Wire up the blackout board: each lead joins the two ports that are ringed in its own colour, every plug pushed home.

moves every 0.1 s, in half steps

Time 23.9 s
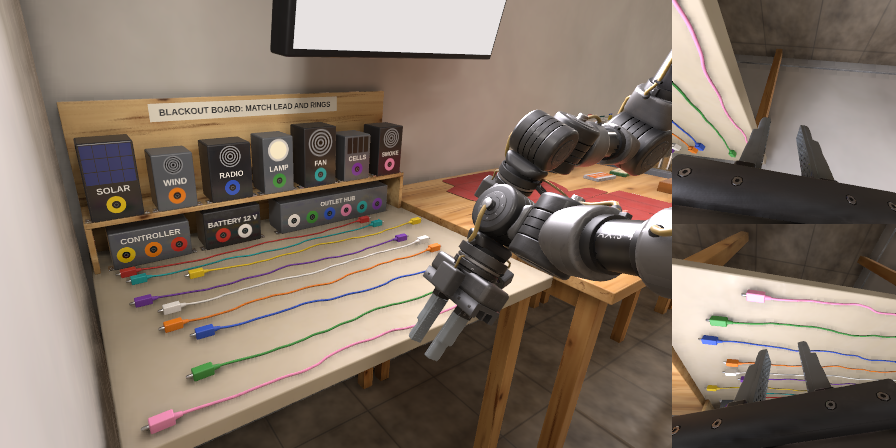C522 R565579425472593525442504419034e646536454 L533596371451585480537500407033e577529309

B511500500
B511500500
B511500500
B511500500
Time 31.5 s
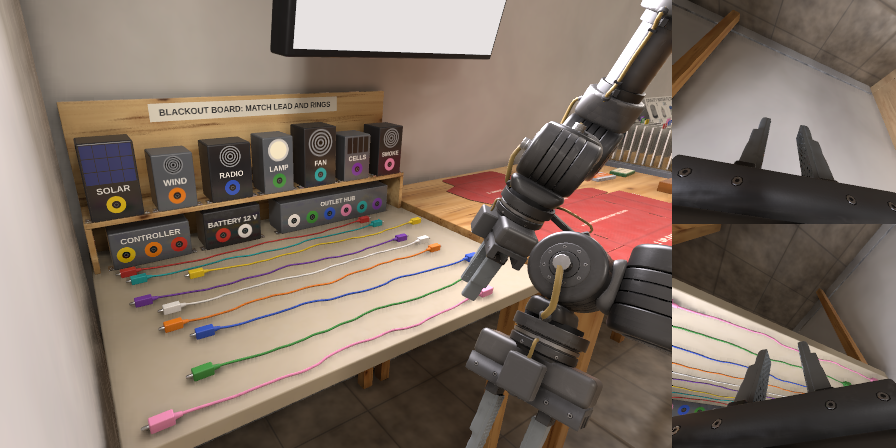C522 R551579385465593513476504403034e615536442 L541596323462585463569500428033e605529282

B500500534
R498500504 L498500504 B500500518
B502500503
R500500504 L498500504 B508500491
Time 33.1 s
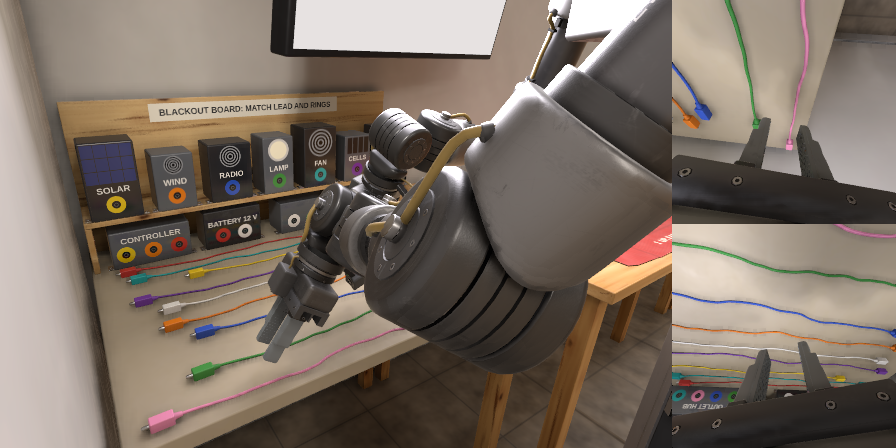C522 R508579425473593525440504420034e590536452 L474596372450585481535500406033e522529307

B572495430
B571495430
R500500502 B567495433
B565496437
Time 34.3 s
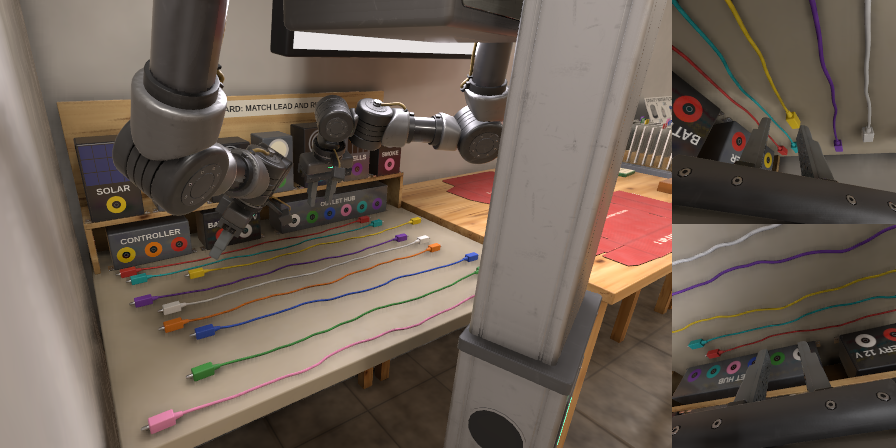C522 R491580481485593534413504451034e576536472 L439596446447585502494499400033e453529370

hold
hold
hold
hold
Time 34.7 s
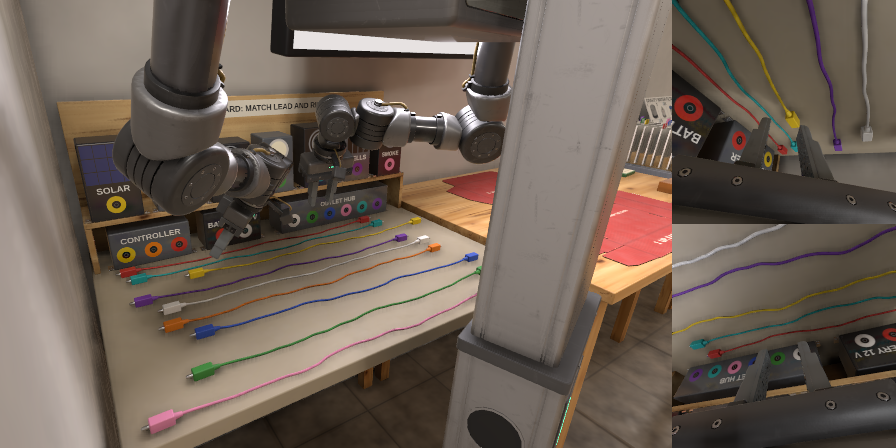C522 R492579480485593534413504451034e576536472 L439596445447585503494500400033e453529371

hold
hold
hold
R509502509503506501500 L493480481495498494500 B500500500
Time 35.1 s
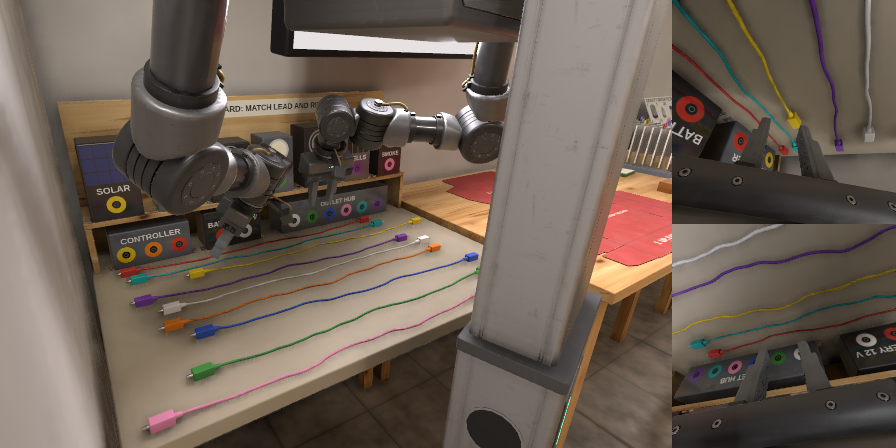C522 R492579480485593534412504452034e576536472 L439596445447585503494499400033e453529371

R518508522503514501500 L485464465490496485500
R526514538504520500500 L470456455489500474500
R533518544507524501500 L460460453492508471500
R535518547508526503500 L450474458499518471500
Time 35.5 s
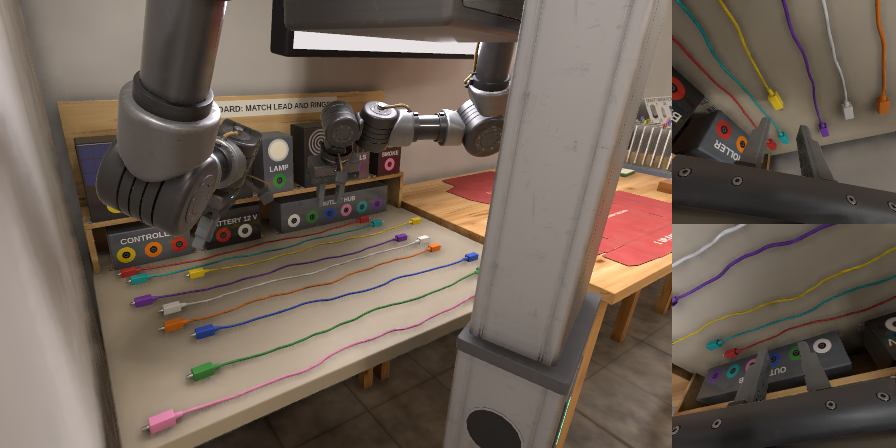C522 R497582487490591539407505463034e579534478 L434588438461592498492494400033e453533361

R538518548507528501500 L446490469505524475500
R538520548505528502500 L444506482512528478500
R536518549506526504500 L442514491514530484500
R534520550506526504500 L434522498517530489500
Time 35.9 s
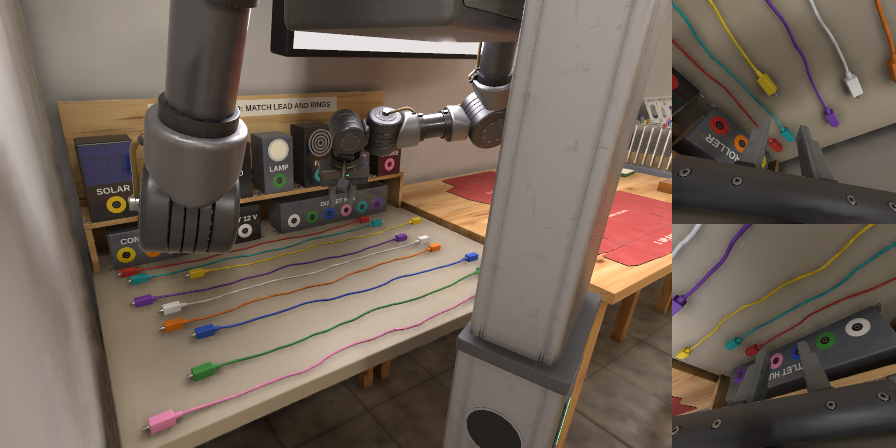C522 R505586498497589545401504485034e583530483 L421588433478597512470505405033e462538355

R534520550505528502500 L426528504520530495500
R533520548505528502500 L417534513518524504500
R535518547505528502500 L409534519516516514500
R535518547505526502500 L415524523510500524500
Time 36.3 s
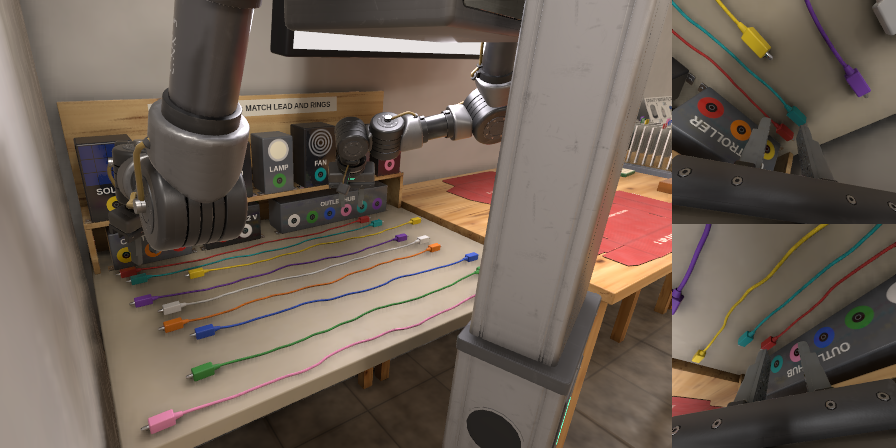C522 R512590508505587548400503505034e585528486 L404595436477594527456514411033e462537358

R535518547505528502500 L430514522502488530500
R535518547506528504500 L450502516496478531500
R535518547506526504500 L463496512492476529500
R533516544505524502500 L472494507494478523500
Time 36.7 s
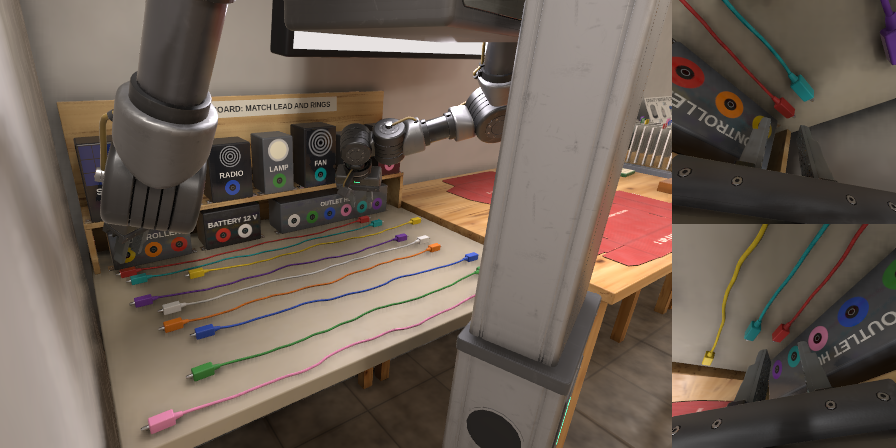C522 R519594518513586550403501524034e587528486 L394596439455587519467504406033e452533359

R526512534504520500500 L479496504496484518500
R514506520503512501500 L489498501496490511500
hold
L500500500500500500500
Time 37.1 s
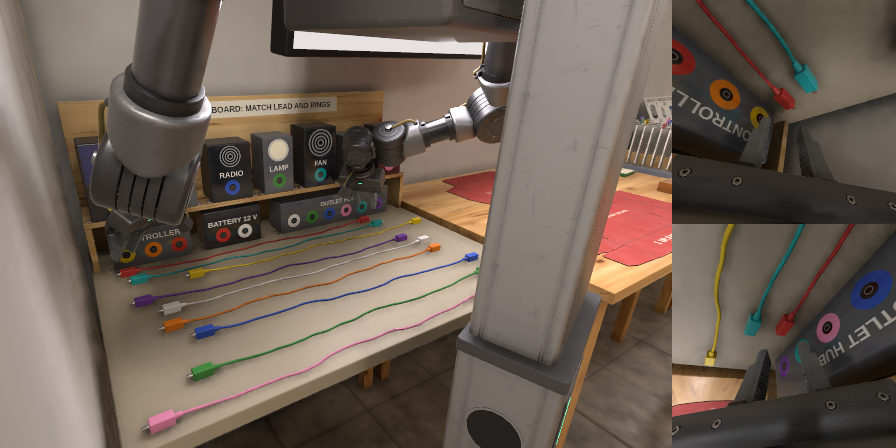C522 R522596522516585550405500531034e587528486 L392595440449585514473500404033e449531362

hold
R500500500
R498508501500502500500 L501504502500494500500
R497522504500504500500 L502514504500484500500
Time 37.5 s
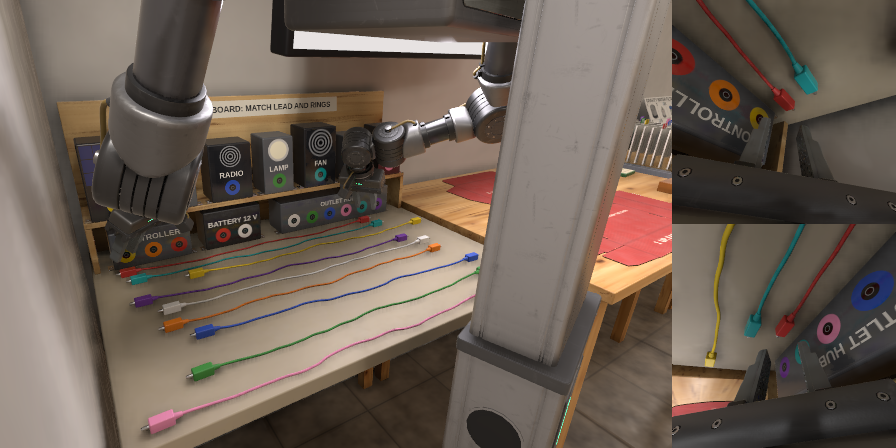C522 R522596522517585550405500531034e587528486 L392596440449585514474500403033e449531363

R496536504500506500500 L501524506500474500500
R496544506502506499500 L501532506500472500500
R496540504502506499500 L500534504500478500500
R498532501500506500500 L501538502500488500500
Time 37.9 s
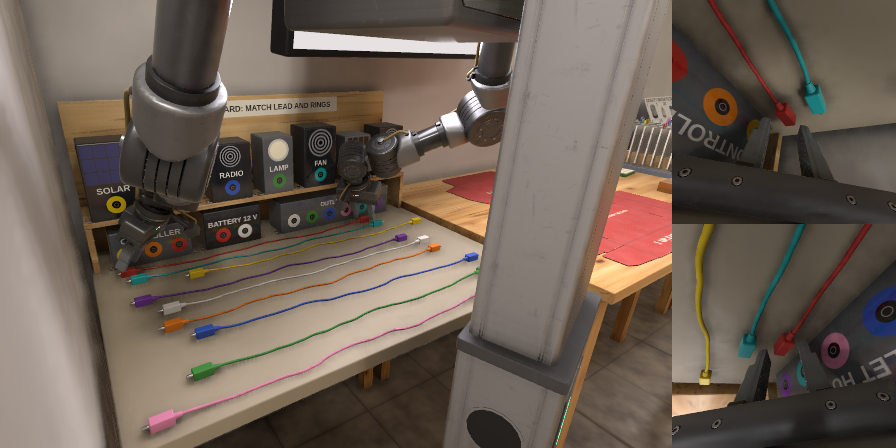C522 R521605523519584550407500536034e582529485 L392603441447585504492500400033e452528373

R502522495498510501500 L504532498500490500500
R506512490500520500500 L505524493500484500500
R506504486500530500500 L507512492500476500500
R506502486500534500500 L510506488499468498500
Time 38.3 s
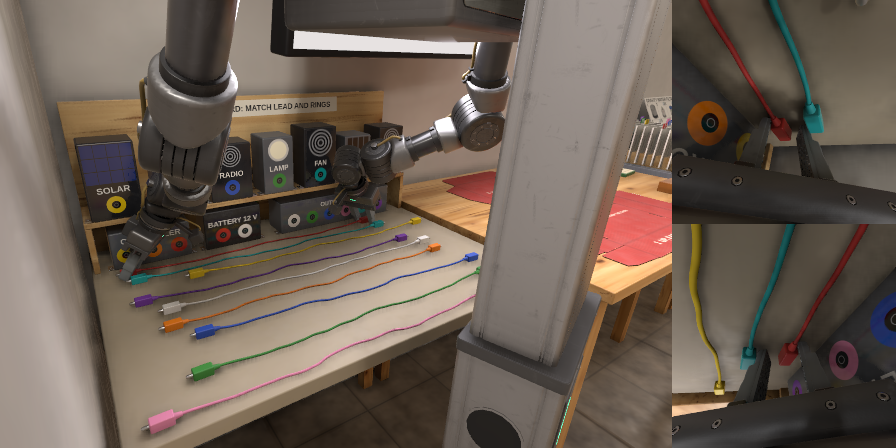C522 R522607521527585546413500550034e578532482 L393607440447585498505500400033e454525381

R505500488500530500500 L512502487499466498500
R504500489500524500500 L512502489500470500500
R503500492500516500500 L509502491500478500500
hold
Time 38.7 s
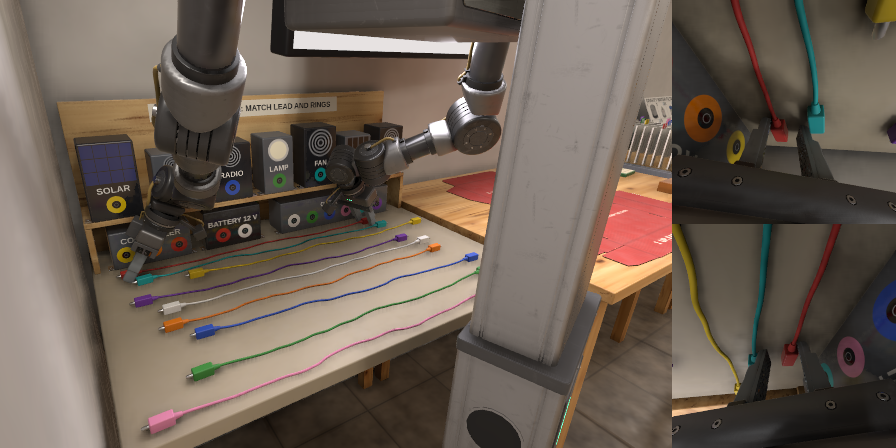C522 R523607519533585541422500562034e575533480 L395607438449585488524500403032e456520389

hold
hold
R500500500500500500466 L502502499500500500467
hold
hold
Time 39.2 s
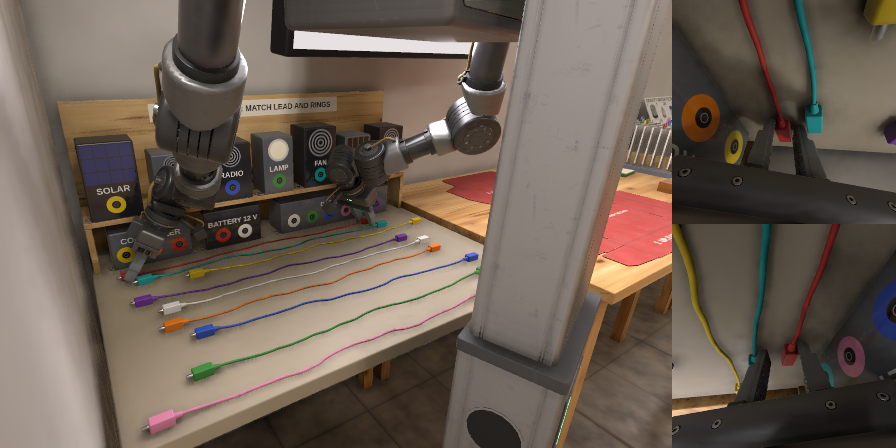C522 R523607519533585541422500563030e575533480 L395607437449585487524500403016e456520390

hold
hold
hold
hold
hold
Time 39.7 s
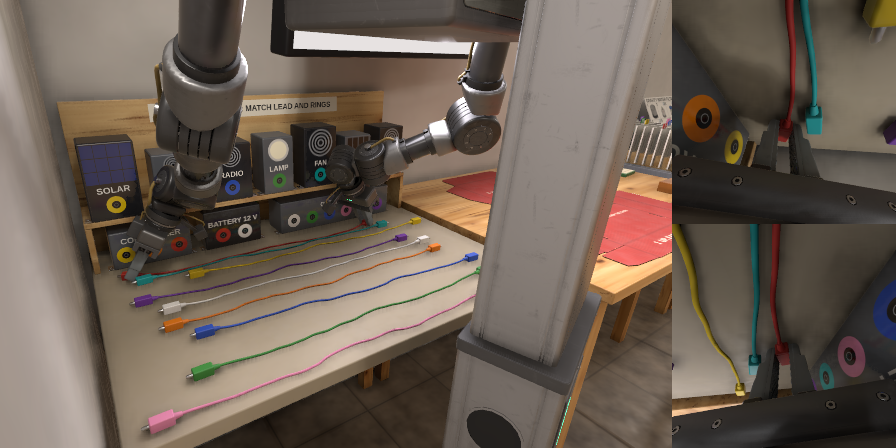C522 R523607519533585541422500563014e575533480 L395607437449585487524500403014e456520390

R501486497 L502488499
R499472489500498500500 L505476497
R485466474498492505500 L513470495501508497500e499536445
R467468456497484513500 L521470498504514496500
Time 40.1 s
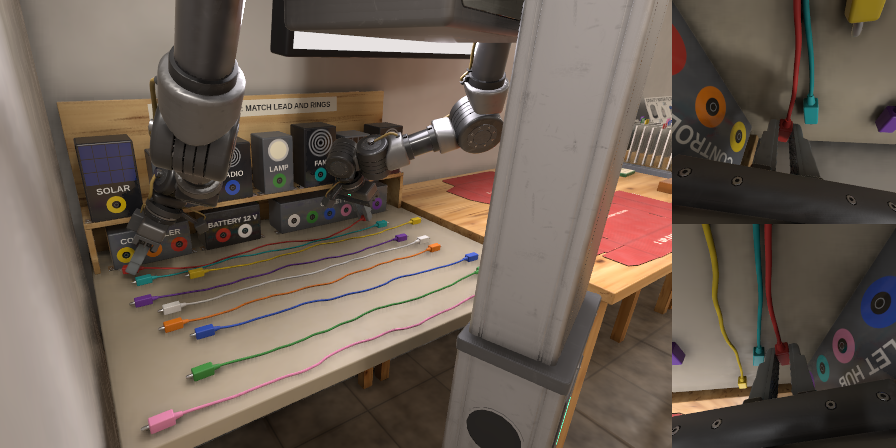C522 R522603517531585542420499561014e577532481 L397603437449585489522500403014e456524383

R446476447497478517500 L528478502507522492500
R427486440497472521500 L530486505509528491500
R417492443498470523500 L529492508509532491500
R415492442498468523500 L527494509509534491500
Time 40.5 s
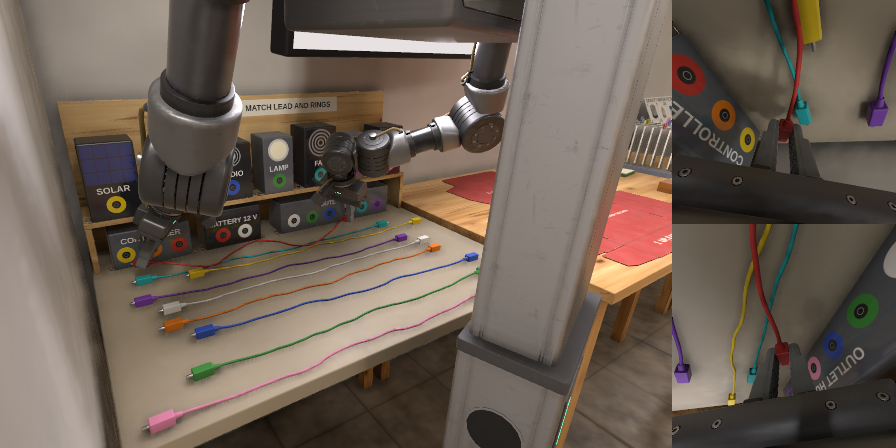C522 R506599504508589545411486543014e577532481 L403600438455589505501506400014e458532370

R416494444500468522500 L522494509510534493500
R414494445500468522500 L522494507510532493500
R415496447502468521500e466492517 L519494506511532495500
R413496448502468521500e461490520 L518492509511534495500
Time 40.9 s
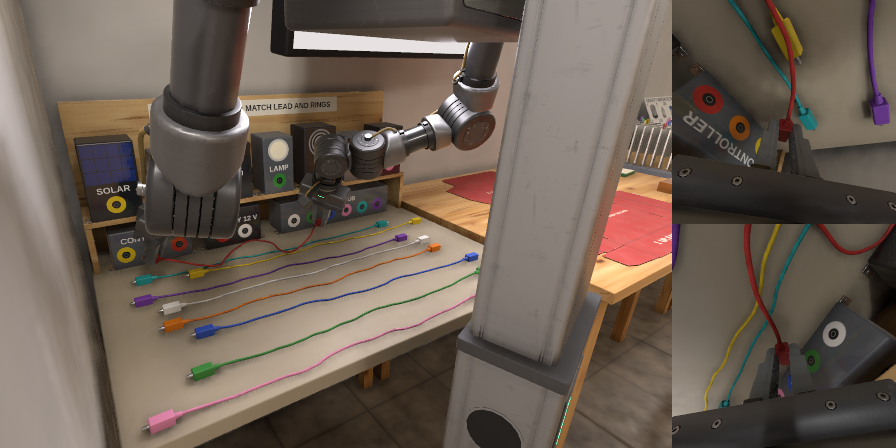C522 R488598492484588545406472521014e572532484 L408598440462590521478513403014e461536361

R417498450502468521500 L516494510509534495500
R417500450501468520500 L514494511510534497500
R419502451502468521500 L515496508510534497500
R419502451502468521500 L515496508510534497500
